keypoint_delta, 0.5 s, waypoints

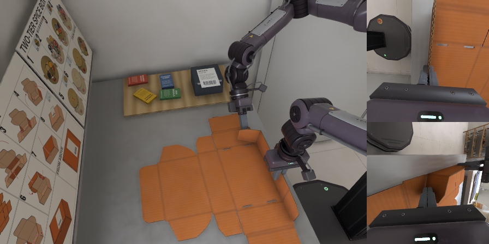R 185 757 607, 13 70 -70, 12 -71 -69, 0. L 257 750 420, -4 100 -1, -98 -4 -18, 2. Base. Camera 1653, -4 75 66, 100 5 0

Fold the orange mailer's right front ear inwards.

R526499431499506506500500499 L500502500506499501497499499 B500500500
